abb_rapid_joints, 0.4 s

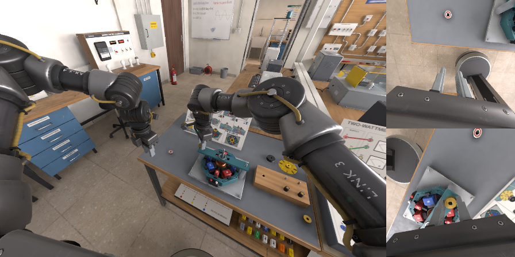R joints 104 -18 -123 55 -65 32 -134, 582 61 143, 0 0 -100, 86 51 1, 27. L joints 120 38 -120 123 -69 14 -33, 451 271 195, 0 0 -100, -41 -91 0, 24. Torso joints 727. Base. Camera 134 17 632, 75 15 -65, 19 -98 0
T_ROB_R: MoveAbsJ [104.3,-18.3,-123.4,54.8,-64.9,32.3,-134.3], vmax, fine, tool0;
T_ROB_R: g_MoveTo 26.6;
T_ROB_L: MoveAbsJ [119.7,38.3,-119.9,123.0,-68.8,13.6,-33.1], vmax, fine, tool0;
T_ROB_L: g_MoveTo 24.5;
Set_torso [726.7];
Set_base [0.0,0.0,0.0];

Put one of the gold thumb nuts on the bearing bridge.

T_ROB_R: MoveAbsJ [103.2,-18.4,-123.8,54.7,-64.3,31.3,-133.9], vmax, fine, tool0;
T_ROB_R: g_MoveTo 0.5;
T_ROB_L: MoveAbsJ [119.7,38.4,-119.9,123.1,-68.8,13.6,-33.1], vmax, fine, tool0;
